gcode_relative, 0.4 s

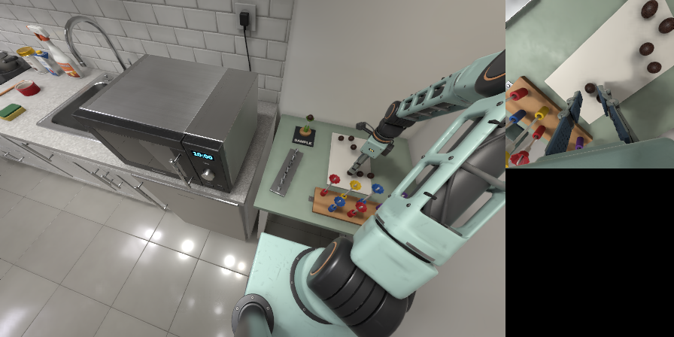R 518 -151 75, -1 0 -100, 90 -44 -1, 37. Camera -13 155 722, 51 15 -85, 29 -96 0

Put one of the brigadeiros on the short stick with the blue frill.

G91 G1 X0.6 Y-0.8 Z-4.6
